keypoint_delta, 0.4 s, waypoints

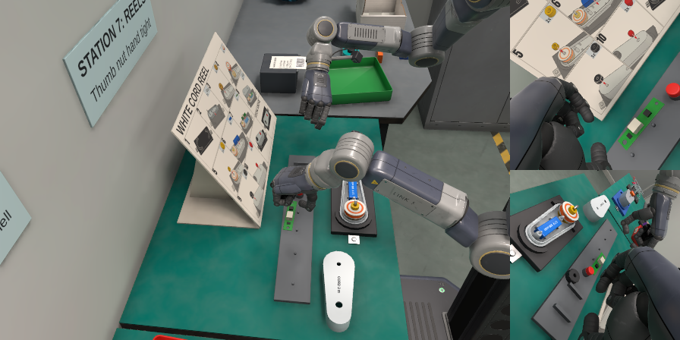R 118 670 873, -23 96 -14, 5 -13 -99, 14, tips 17 26 106, 17 68 108, 6 43 74, -10 40 66, -22 39 60. L 45 695 618, -5 100 1, 85 4 -52, 14, tips 17 -26 106, 17 -68 108, 6 -44 74, -10 -40 66, -21 -39 60. Base. Camera 794, -4 69 73, 100 6 0

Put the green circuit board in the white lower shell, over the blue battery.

R466504548545503458527486454t501499501i500500500m500501500r500500500l500500500 L490532532518499506501501488t500500500i500500500m500500501r500500501l500500500 B500500500
